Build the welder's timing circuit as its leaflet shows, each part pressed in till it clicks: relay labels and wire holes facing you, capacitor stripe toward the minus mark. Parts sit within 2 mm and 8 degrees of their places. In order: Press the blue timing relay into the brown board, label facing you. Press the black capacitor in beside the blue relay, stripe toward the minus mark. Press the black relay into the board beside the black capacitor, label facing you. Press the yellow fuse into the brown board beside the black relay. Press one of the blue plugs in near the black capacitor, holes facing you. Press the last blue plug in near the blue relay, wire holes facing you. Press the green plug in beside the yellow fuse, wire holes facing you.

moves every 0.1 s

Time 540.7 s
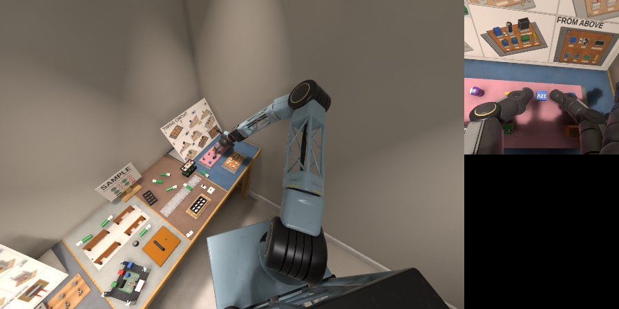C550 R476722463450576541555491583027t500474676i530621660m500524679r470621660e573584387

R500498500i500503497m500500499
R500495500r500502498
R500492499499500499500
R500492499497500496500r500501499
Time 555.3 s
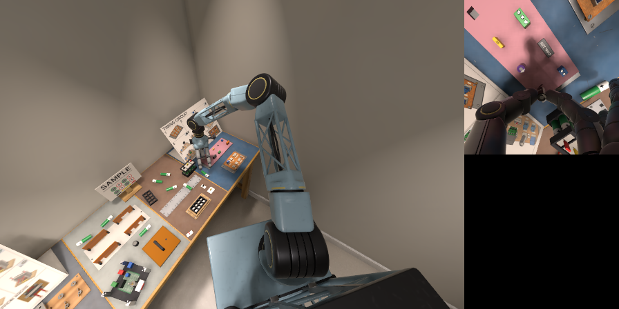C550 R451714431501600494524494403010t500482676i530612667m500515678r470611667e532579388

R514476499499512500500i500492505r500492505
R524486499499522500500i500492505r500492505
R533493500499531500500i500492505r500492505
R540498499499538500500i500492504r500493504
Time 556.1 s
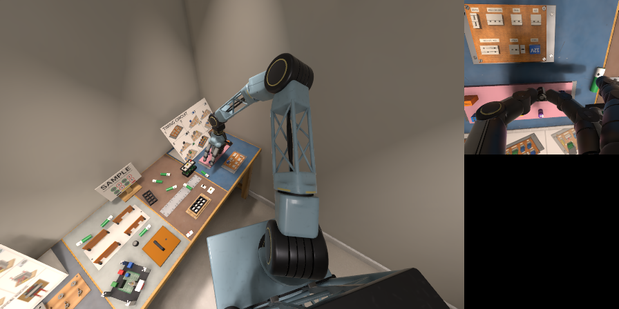C550 R480709430494600496433493426010t500482676i530597676m500515678r470598675e545559379

R544500498500542500500
R541500498500539500500
R537501499499535500500
R528506500499526500500
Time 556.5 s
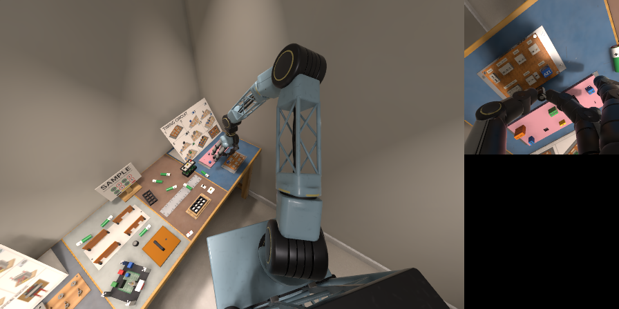C550 R497709429491600500405492471010t500482676i530595677m500515678r470598675e549551373

R518511499500517499500
R508514499500508499500
R502514500
R501510500500500500500
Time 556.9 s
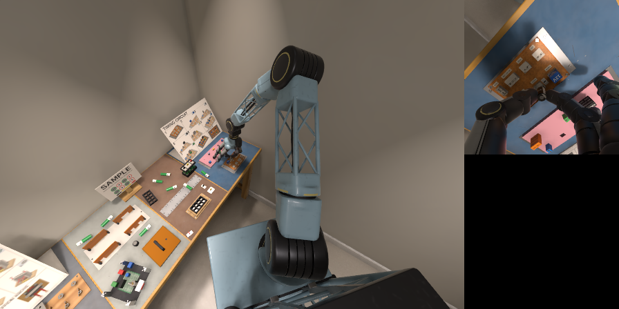C550 R500714429492600500402492481010t500482675i530595677m500515678r470598675e548552374

R500504500
hold
hold
hold
R501500501500499500500
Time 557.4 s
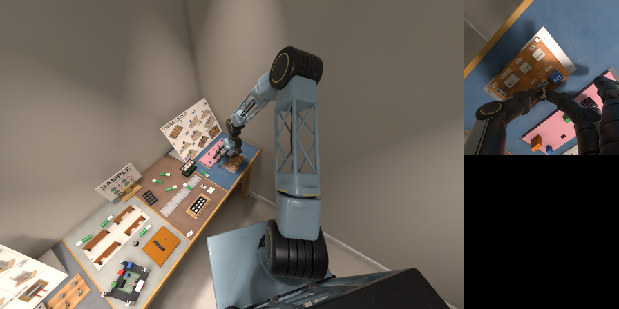C550 R500715429492600501402492481010t500482675i530595677m500515678r470598675e548553374

R501500501500498500500
R501500501500498500500
R500501501
R500503500
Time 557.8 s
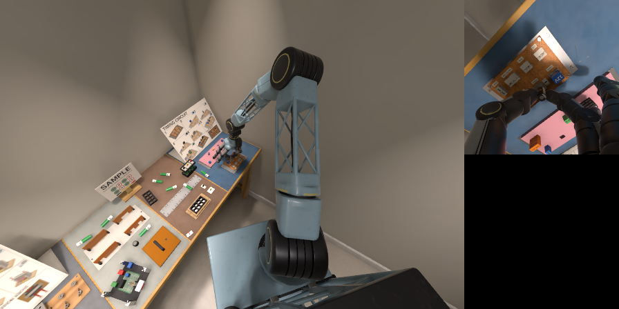C550 R500715430492600500403492479010t500482675i530595677m500515678r470598675e548553375

R500505500
R500506500
R500507500
R500508500
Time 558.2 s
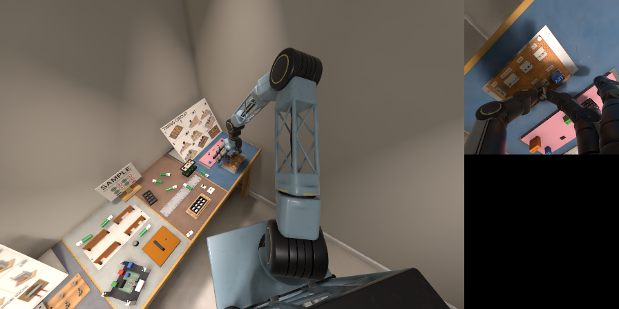C550 R500716430492600500403492479009t500483675i530595677m500515677r470598675e548554375

R500509499
R500510499
R500512499
hold
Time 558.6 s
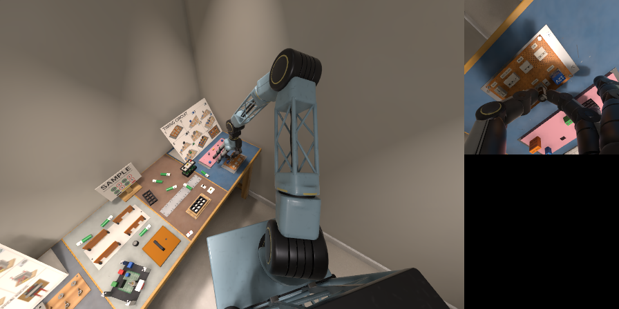C550 R500717430492600501403492479009t500484675i530595677m500516677r470598675e548555376

hold
hold
hold
R500504500t500506498m500489496
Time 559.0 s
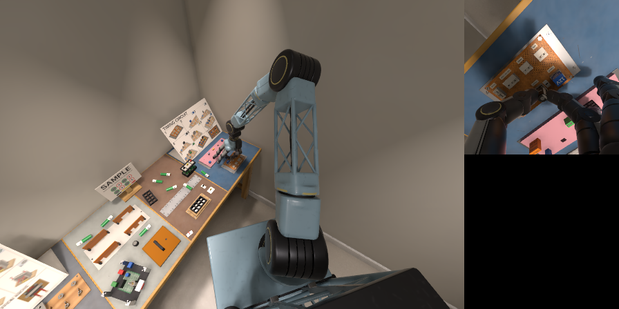C550 R500717430492600501403492479009t500483675i530595677m500516677r470598675e548555376

R500501500t500499500m500499500
Rm500501500
R500500499t500499500
R500492499
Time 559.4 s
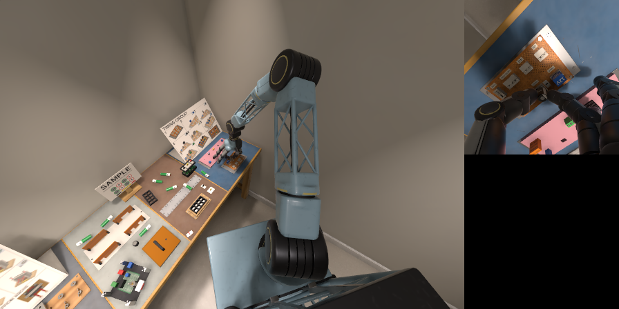C550 R500717430492600500403492479014t500481675i530595677m500518678r470598675e548555376

R498483500500501500500t500499500m500500499e506491494
R492480501500506500500t500496500m500504500e499488492
R483483503500513500500t500495500m500504500
R467490504499524500500i500512493r500511494
